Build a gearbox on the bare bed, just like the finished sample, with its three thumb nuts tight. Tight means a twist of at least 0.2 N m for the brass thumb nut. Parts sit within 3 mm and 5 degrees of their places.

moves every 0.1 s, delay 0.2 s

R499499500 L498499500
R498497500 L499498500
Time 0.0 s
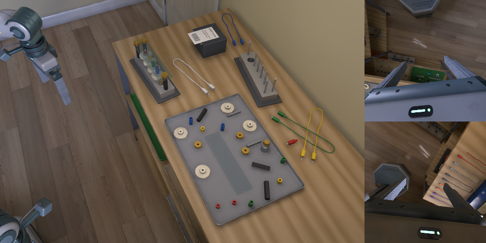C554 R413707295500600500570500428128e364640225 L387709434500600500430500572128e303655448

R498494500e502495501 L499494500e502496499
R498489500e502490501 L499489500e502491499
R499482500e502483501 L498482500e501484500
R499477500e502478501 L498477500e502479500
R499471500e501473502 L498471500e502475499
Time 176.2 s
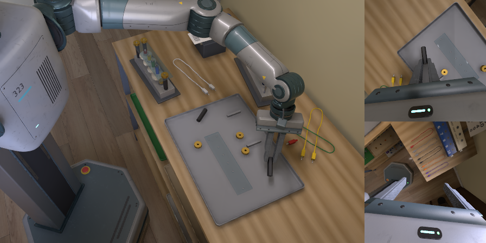C554 R418646258500600500474500403128e332580264 L561738384496596471401500512016e508662467

L506479553525503498500
L507479553525503497500
L507478553525503497500
L507478553525503497500e501476490
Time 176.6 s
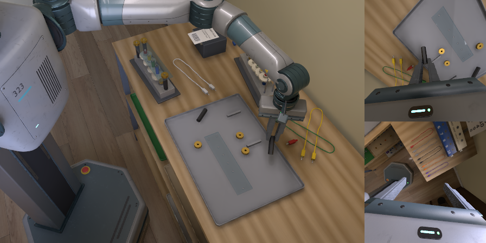C554 R418646258500600500474500403128e332580264 L564731403500600502401500515016e509652466

L507477552525503497500
L507477552524503497500
L507476552524503496500
L507476553524503496500
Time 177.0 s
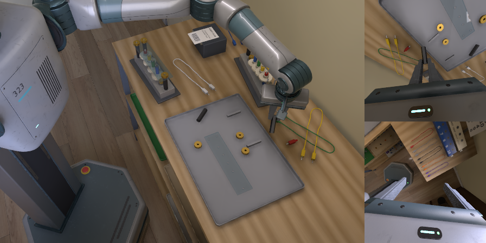C554 R418646258500600500474500403128e332580264 L568725419506596528402500519016e509644464

L507476552524502496500
L507476552525502496500
L507477551525502495500
L507479550525503495500
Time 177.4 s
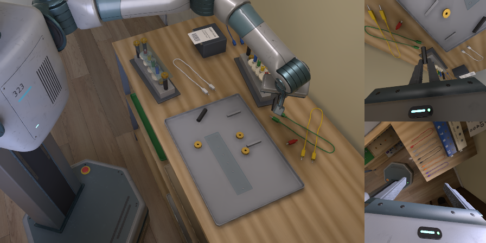C554 R418646258500600500474500403128e332580264 L571717436512585552402500522016e509639464

L507480550524503495500
L506484548523503495500
L506487544521502496500
L505496535517502496500
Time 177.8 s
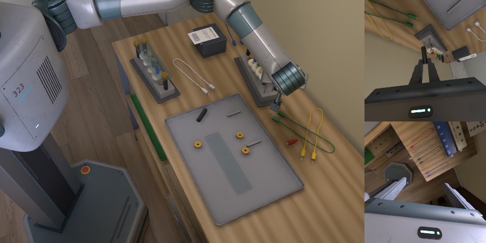C554 R418646258500600500474500403128e332580264 L574711452519567572403500525016e509637464

L503504525512501497500
L501507514507501498500
L500505507
hold
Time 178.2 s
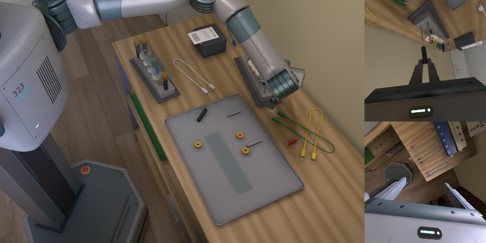C554 R418646258500600500474500403128e332580264 L576710463523551583404500527016e509638464

hold
hold
L499502501
L499505501
L499507501
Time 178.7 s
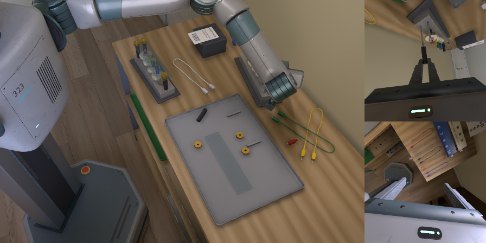C554 R418646258500600500474500403128e332580264 L577711464523550583404500527016e509639464

L499506501
L499506501
L499505501
L499504501
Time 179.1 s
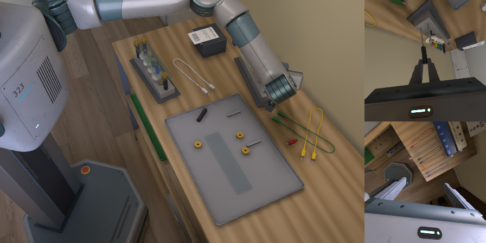C554 R418646258500600500474500403128e332580264 L577713464523550583404500527016e509640463

hold
hold
hold
L499508502
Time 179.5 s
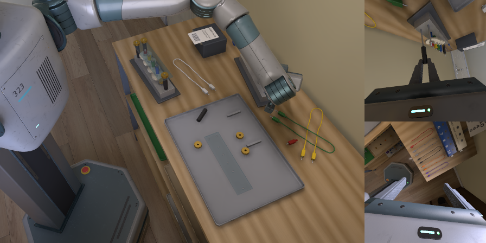C554 R418646258500600500474500403128e332580264 L577714464523550583404500527016e509641463

L499517502
L499526501
L499531501
L499533501
L499532501
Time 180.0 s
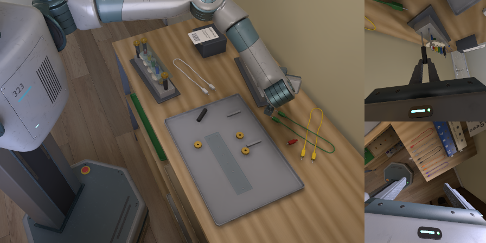C554 R417646258500600500474500403128e332580264 L577718464523550584404500527016e509644462

L499526501
L499520500
hold
L499505501
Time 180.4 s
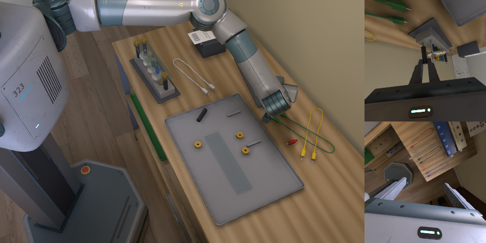C554 R418646258500600500474500403128e332580264 L577729464523550584404500527016e509652460

hold
hold
L499501501499500500510
L499501501499500500507
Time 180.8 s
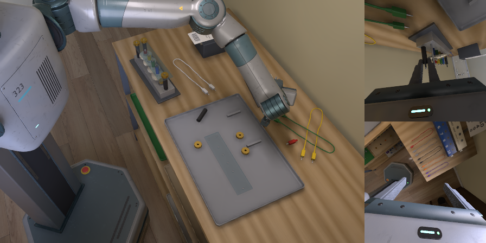C554 R417646258500600500474500403128e332580264 L577732464524550584404500527016e509654459

hold
L499499501500500500500
hold
hold
hold
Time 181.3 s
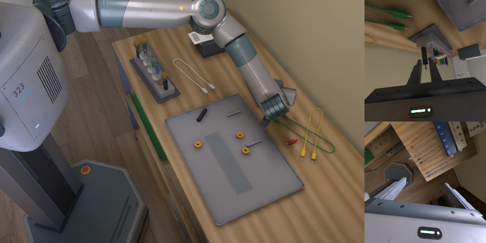C554 R418646258500600500474500403128e332580264 L577732464524550583404500527023e509654459

L499489501
L499478501
L498465501
L494460499499501500500
L482467494498502501500
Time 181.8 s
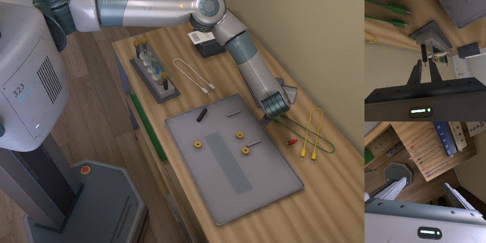C554 R418646258500600500474500403128e332580264 L577728464524550583404500527023e509652460

L468478488497503501506
L454491482496504502500
L445499478495505502500
L440507475494505502500
